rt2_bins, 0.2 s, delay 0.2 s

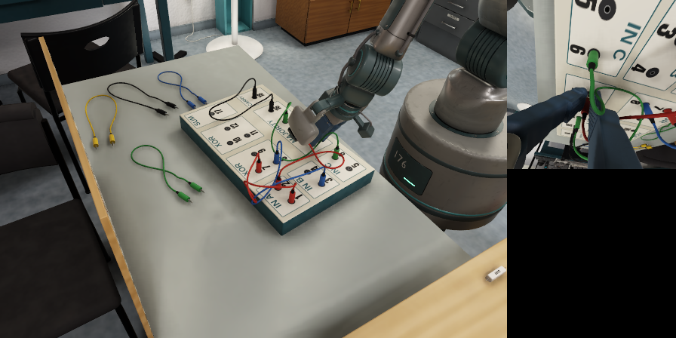R 418 -71 829, 14 -40 -91, 97 24 4, 9. Base. Camera 822 519 1402, -28 -66 -70, -93 37 3

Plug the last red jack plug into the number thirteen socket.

0 128 128 128 128 128 128 240 128 128 128
